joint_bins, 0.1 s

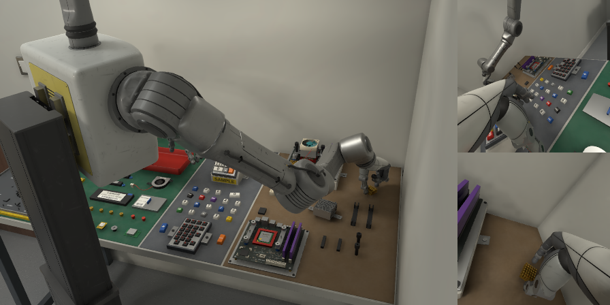R joints 38 27 -40 59 19 -47 45, 784 -300 24, 3 0 -100, 99 -12 3, 24, tips 14 23 134, 17 79 136, 6 47 80, -11 44 71. L joints 27 72 -65 140 58 -42 -11, 378 192 133, 0 0 -100, -14 99 0, 104, tips 9 10 133, 25 -112 135, 7 -113 135, -11 -113 131. Torso joints 906. Base. Camera -307 -903 880, 54 67 -51, 75 -66 -7

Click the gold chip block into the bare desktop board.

128 127 128 127 128 129 128 57 128 129 128 127 127 128 128 128 128 128 128 128 128 128 128 128 128 128 128 255 128 128 128 128 128 128 128 128 128 128 128 128 128 128 128 128
